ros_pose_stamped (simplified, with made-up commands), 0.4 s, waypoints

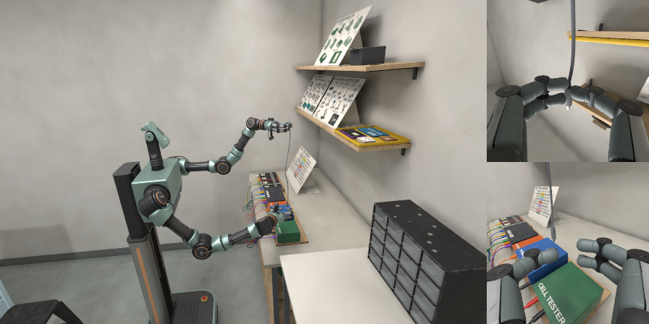R 716 -55 1036, 62 77 -14, 78 -62 0, 22, tips 0 -20 130, 12 19 130, -12 19 131. L 764 10 1484, 73 -68 0, 68 73 0, 3, tips 0 12 130, 12 -7 130, -12 -9 131. Base. Camera 463 -1266 1800, 3 93 -35, 99 -6 -8
right_pose: {position: {x: 0.7162, y: -0.0552, z: 1.0365}, orientation: {x: -0.680, y: -0.328, z: -0.592, w: 0.284}}
right_gripper: {position: 0.0215}
right_thumb: {thumb_x: 0.0000, thumb_y: -0.0200, thumb_z: 0.1296}
right_index: {index_x: 0.0115, index_y: 0.0185, index_z: 0.1305}
right_middle: {middle_x: -0.0115, middle_y: 0.0187, middle_z: 0.1306}
left_pose: {position: {x: 0.7639, y: 0.0100, z: 1.4839}, orientation: {x: 0.258, y: 0.657, z: -0.257, w: 0.659}}
left_gripper: {position: 0.0026}
left_thumb: {thumb_x: 0.0000, thumb_y: 0.0116, thumb_z: 0.1296}
left_index: {index_x: 0.0115, index_y: -0.0072, index_z: 0.1303}
left_middle: {middle_x: -0.0115, middle_y: -0.0092, middle_z: 0.1309}
base: {forward: 0.0000, left: 0.0000, turn_left: 0.000}

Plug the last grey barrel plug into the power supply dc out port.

right_thumb: {thumb_x: 0.0000, thumb_y: -0.0193, thumb_z: 0.1296}
right_index: {index_x: 0.0115, index_y: 0.0186, index_z: 0.1304}
right_middle: {middle_x: -0.0115, middle_y: 0.0184, middle_z: 0.1307}
left_pose: {position: {x: 0.7640, y: 0.0100, z: 1.4839}, orientation: {x: 0.258, y: 0.657, z: -0.257, w: 0.659}}
left_gripper: {position: 0.0000}
left_thumb: {thumb_x: 0.0000, thumb_y: 0.0003, thumb_z: 0.1224}
left_index: {index_x: 0.0115, index_y: 0.0002, index_z: 0.1256}
left_middle: {middle_x: -0.0115, middle_y: 0.0017, middle_z: 0.1248}
base: {forward: 0.0002, left: -0.0002, turn_left: 0.000}
